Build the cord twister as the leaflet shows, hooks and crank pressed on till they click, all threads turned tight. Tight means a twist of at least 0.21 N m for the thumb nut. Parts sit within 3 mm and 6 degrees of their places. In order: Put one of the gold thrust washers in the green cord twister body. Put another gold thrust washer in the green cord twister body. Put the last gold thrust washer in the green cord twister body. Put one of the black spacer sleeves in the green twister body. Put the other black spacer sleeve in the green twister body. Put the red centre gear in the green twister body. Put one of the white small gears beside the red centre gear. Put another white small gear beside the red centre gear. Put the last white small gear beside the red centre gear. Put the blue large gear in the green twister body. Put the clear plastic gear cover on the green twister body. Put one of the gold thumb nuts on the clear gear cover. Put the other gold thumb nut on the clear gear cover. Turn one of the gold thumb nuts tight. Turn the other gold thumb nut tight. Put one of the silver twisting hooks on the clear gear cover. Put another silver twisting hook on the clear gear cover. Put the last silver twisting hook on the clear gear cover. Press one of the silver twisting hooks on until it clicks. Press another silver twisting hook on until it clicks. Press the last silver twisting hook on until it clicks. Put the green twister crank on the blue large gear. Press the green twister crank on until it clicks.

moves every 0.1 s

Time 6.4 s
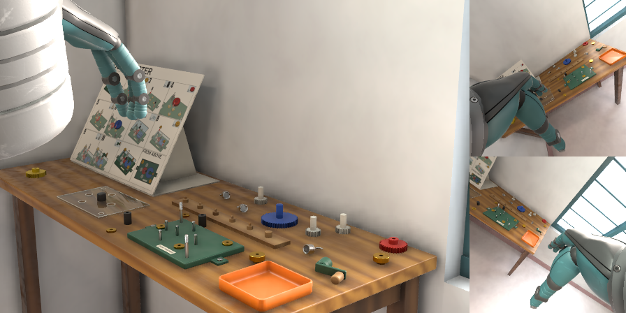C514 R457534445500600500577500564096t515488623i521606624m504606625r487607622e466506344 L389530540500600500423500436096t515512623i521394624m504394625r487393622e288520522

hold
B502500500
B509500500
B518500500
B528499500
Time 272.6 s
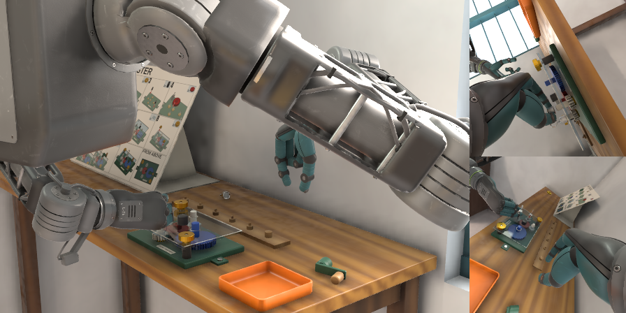C514 R526582540500600499441501581016t515525625i515569626m506543574r490540566e558549436 L465601557518520596402499519005t516468624i516441626m507455562r490456555e379548576

L500500500500500500500
L500500500499500500500
L499499500494500499500
L499499500489500499500
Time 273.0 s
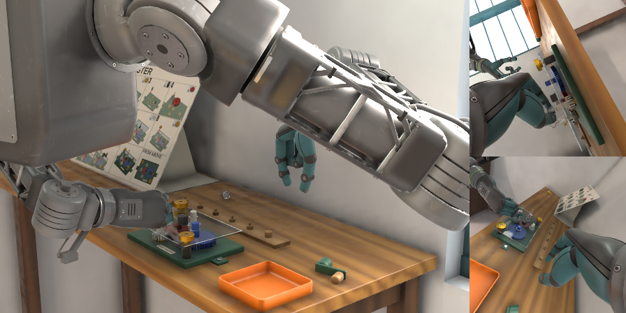C514 R526582540500600499441501581016t515525625i515569626m506543574r490540566e558549436 L465601557518525595402501519005t516468624i516441626m507455562r490456555e378548576

L499505500491500499500
L500511500t500491498
L501510500
L501504500
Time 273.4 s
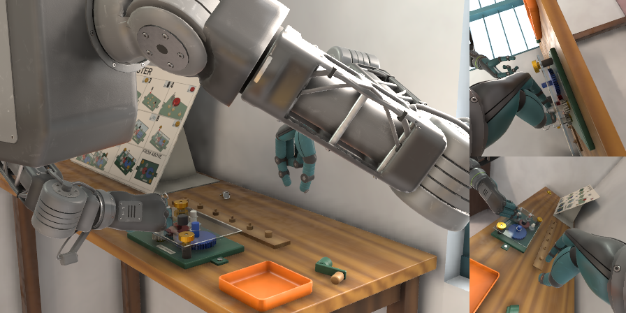C514 R526582540500600499441501581016t515525625i515569626m506543574r490540566e558549436 L465604557519531593402503519005t516468625i516441626m507455562r490456555e377548576

hold
hold
hold
Lt501493498i501507498
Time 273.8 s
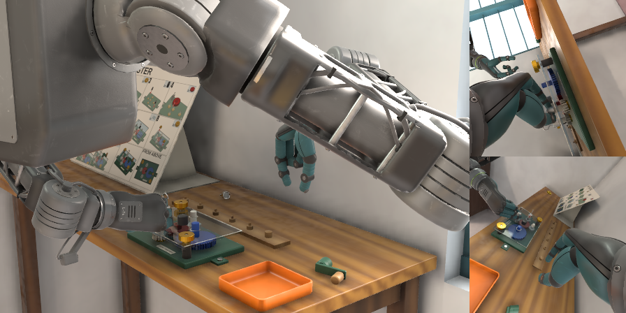C514 R526582540500600499441501581016t515525625i515569626m506543574r490540566e558549436 L465604557519531593402503519005t516468625i516441626m507455562r490456555e377548576

Lt500498499i500502499
Lt500501500i500499500
Lt500503500i500497500
Lt500505500i499495500
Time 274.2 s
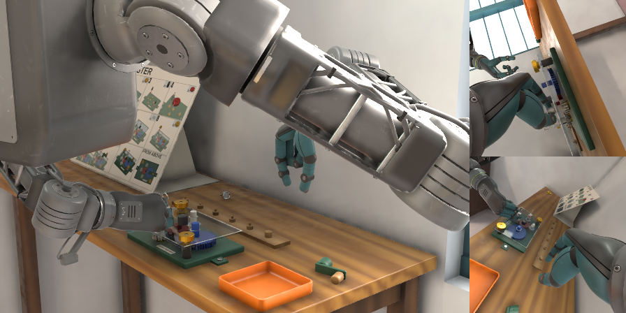C514 R526582540500600499441501581016t515525625i515569626m506543574r490540566e558549436 L465604557519531593402503519008t516470625i516439626m507455562r490456555e377548576

Lt500508500i499491500m500501505r500502504
Lt500504500i500493500m500501504r500503506
Lm500501507r500502507
Lt500499500m500500504r500501506
